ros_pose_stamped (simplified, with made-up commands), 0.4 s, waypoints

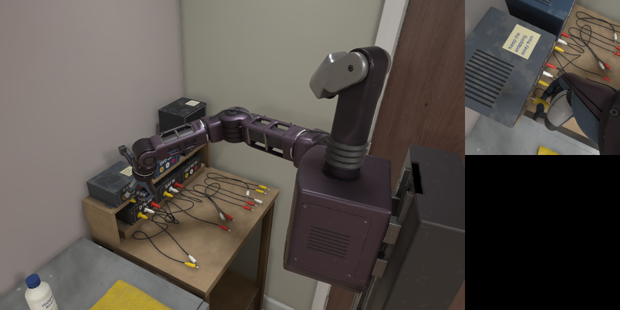R 627 -107 958, 42 51 -75, -14 -78 -61, 1, tips 15 29 90, 15 47 92, 6 38 53, -8 36 47, -18 35 43. Base. Camera 56 538 1619, 30 -80 -51, -93 -37 3
pose: {position: {x: 0.6267, y: -0.1066, z: 0.9576}, orientation: {x: -0.925, y: 0.136, z: -0.184, w: 0.304}}
gripper: {position: 0.0009}
thumb: {thumb_x: 0.0152, thumb_y: 0.0289, thumb_z: 0.0901}
index: {index_x: 0.0154, index_y: 0.0470, index_z: 0.0917}
middle: {middle_x: 0.0057, middle_y: 0.0379, middle_z: 0.0528}
ring: {ring_x: -0.0083, ring_y: 0.0363, ring_z: 0.0467}
little: {little_x: -0.0183, little_y: 0.0354, little_z: 0.0425}
base: {forward: 0.0000, left: 0.0000, turn_left: 0.000}

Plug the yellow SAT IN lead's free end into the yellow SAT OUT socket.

pose: {position: {x: 0.6348, y: -0.1075, z: 0.9584}, orientation: {x: -0.924, y: 0.142, z: -0.186, w: 0.303}}
gripper: {position: 0.0000}
thumb: {thumb_x: 0.0190, thumb_y: 0.0501, thumb_z: 0.0759}
index: {index_x: 0.0205, index_y: 0.0268, index_z: 0.0763}
middle: {middle_x: 0.0057, middle_y: 0.0375, middle_z: 0.0534}
ring: {ring_x: -0.0085, ring_y: 0.0361, ring_z: 0.0465}
little: {little_x: -0.0180, little_y: 0.0354, little_z: 0.0424}
base: {forward: 0.0001, left: 0.0000, turn_left: 0.000}
